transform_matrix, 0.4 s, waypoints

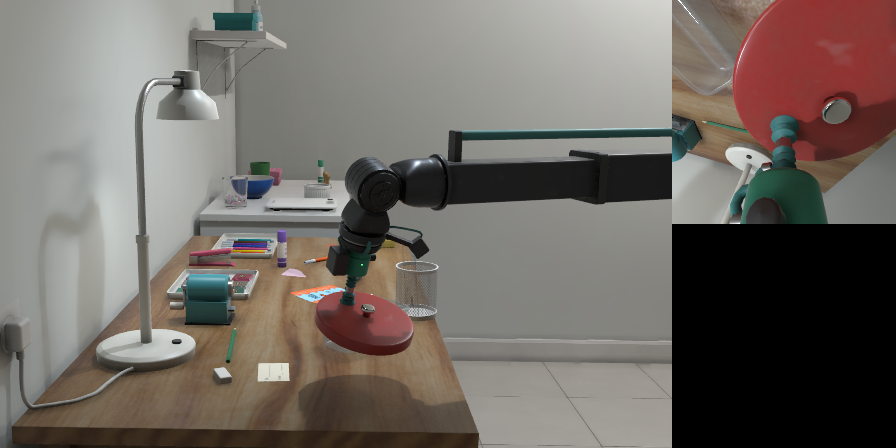R 510 901 115, 26 -1 -97, -90 37 -24, 0. Camera -283 1708 451, 70 -69 -19, -70 -71 1
matrix: -0.354 -0.898 0.259 0.510 -0.931 0.365 -0.007 0.901 -0.088 -0.244 -0.966 0.115; gripper: 0.000

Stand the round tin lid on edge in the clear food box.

matrix: -0.280 -0.672 0.686 0.562 -0.931 0.364 -0.023 0.841 -0.234 -0.645 -0.728 0.182
